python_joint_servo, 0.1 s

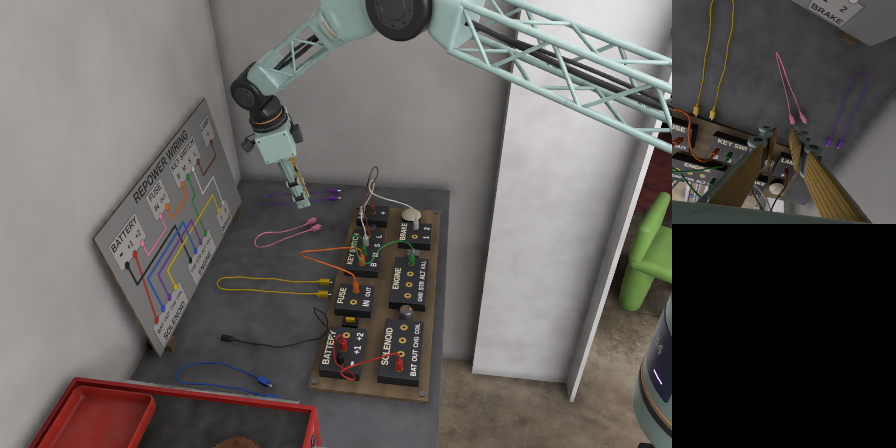R joints 26 72 56 -13 61 -33, 891 -490 144, -20 -13 -97, 27 -96 7, 23. Torso joints 332. Base. Camera 528 738 1027, 17 -77 -61, -98 -18 -6
arm.servo_j([0.449, 1.249, 0.975, -0.232, 1.059, -0.582])
arm.gripper.move(0.023)
torso.move(0.332)
base.move(0.000, 0.000, 0.000)

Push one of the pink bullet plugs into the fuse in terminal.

arm.servo_j([0.443, 1.325, 0.903, -0.280, 1.051, -0.860])
